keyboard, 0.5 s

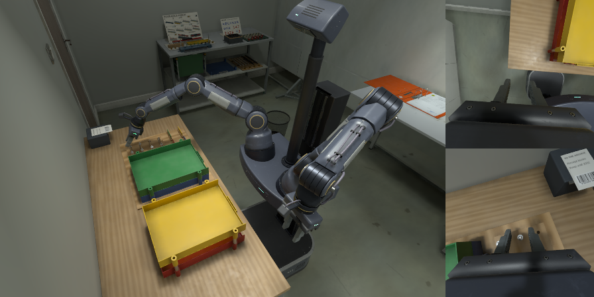R -524 885 1086, -53 84 -13, -24 0 97, 36. L 213 696 422, -13 99 -6, -44 0 90, 40. Base. Camera 977, 0 65 76, 100 0 0

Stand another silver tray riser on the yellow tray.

R> f39 s1
